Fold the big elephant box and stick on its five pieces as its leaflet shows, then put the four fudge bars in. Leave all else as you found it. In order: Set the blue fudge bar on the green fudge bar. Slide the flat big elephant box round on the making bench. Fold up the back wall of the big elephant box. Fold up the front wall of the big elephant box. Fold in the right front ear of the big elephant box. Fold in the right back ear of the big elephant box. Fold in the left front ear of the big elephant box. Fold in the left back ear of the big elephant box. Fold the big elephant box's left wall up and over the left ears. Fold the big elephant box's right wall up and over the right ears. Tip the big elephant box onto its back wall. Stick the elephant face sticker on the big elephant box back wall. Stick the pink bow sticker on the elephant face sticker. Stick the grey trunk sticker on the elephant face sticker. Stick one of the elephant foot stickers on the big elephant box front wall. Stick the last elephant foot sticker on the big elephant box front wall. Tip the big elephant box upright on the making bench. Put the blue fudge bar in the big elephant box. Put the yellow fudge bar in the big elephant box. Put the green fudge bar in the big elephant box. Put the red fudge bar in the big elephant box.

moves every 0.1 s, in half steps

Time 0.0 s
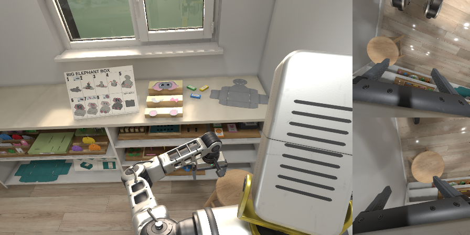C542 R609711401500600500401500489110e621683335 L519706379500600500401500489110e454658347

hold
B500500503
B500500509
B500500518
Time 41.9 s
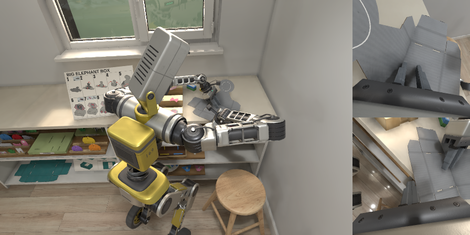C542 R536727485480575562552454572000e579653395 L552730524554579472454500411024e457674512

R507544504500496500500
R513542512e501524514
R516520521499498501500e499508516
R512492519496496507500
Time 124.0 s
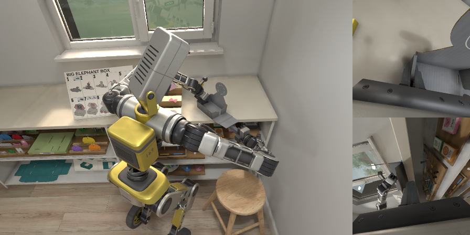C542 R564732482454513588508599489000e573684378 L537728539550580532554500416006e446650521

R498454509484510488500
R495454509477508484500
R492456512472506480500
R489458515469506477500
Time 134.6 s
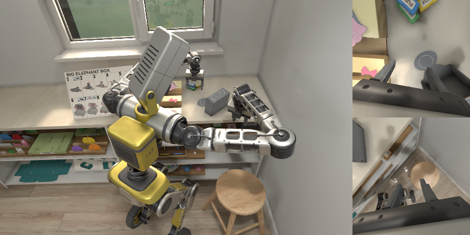C542 R565694448512598517582500443046e574643369 L515708545500600499598500482080e447647520

hold
hold
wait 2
L500500500
R500494500 L500494500e503484497
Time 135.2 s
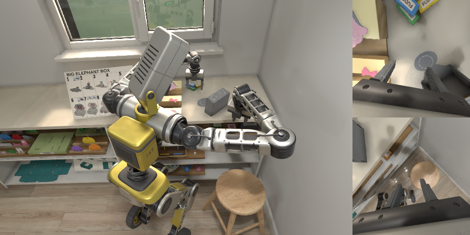C542 R565694448512598517582500443046e574643369 L514708545500600499598500482080e447647520

R500482500e500482500 L500482500e504476496
R500468500e500470500 L500468500e503470497
R500458500e500464500 L500458500e501464499
R500456500e500462500 L500456500e500460500
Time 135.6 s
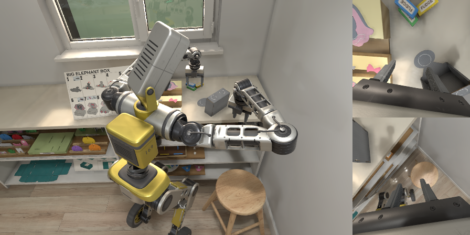C542 R565688448512598517582500443046e574637369 L515702546500600500598500482080e448640519

R500460500e500462500 L500460500e500462500
R500466500e500464500 L500466500e500466500
R500466500e500466500 L500466500e500466500
R500466500e500466500 L500466500e500468500
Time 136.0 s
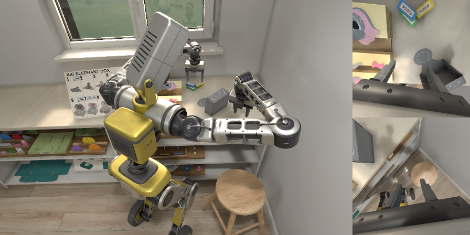C542 R565679448512598517582500443046e574630369 L515693545500600500598500482080e448632519

R500466500e500466500 L500466500e500466500
R500466500e500466500 L500466500e500466500
R500468500e500466500 L500468500e500466500
R500468500e500466500 L500468500e501468501
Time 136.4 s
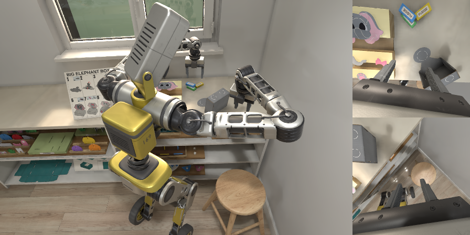C542 R565673448512598517582500443046e574622369 L515686546500600500598500482080e448625519

R500466500e500466500 L500468500e501466501
R500464500e500464500 L500464500e500464500
R500466500e500464500 L500464500e500464500
R500464500e500464500 L500462500e500464500
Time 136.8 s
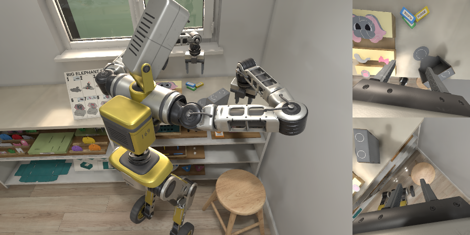C542 R565664448512598517582500443046e574615369 L515678545500600500598500482080e448618519

R500464500e500466500 L500466500e500464500
R500466500e500466500 L500468500e500466500
R500468500e500466500 L500468500e501466501
R500470500e500464500 L500470500e501466501
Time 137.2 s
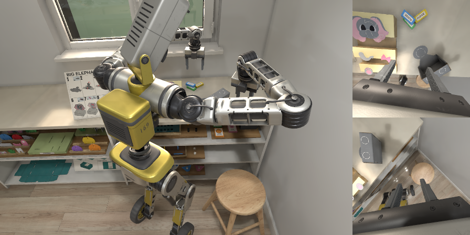C542 R565657448512598517582500443046e574607369 L515671546500600499598500482080e448610519

R500478500e500470500 L500478500e501472501
hold
hold
hold
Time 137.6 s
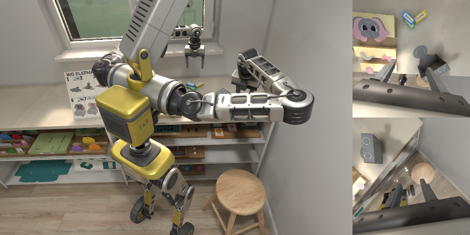C542 R565655448512598517582500443046e574603369 L515669546500600499598500482080e448607519

hold
hold
B500500499
B500500490
